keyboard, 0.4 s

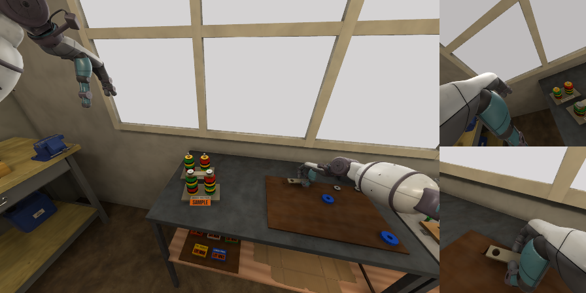R 453 633 666, -37 93 3, 7 0 100, 11, tips 24 34 134, 27 77 136, 9 55 80. L -399 131 540, 0 100 0, 7 0 -100, 119, tips 22 14 152, 30 -130 154, 6 -130 154. Base. Camera 661, 0 52 85, 100 0 0

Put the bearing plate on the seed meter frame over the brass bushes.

R> a60 r57 w9 x11 thumb 0 1 -1 index 1 -2 -1
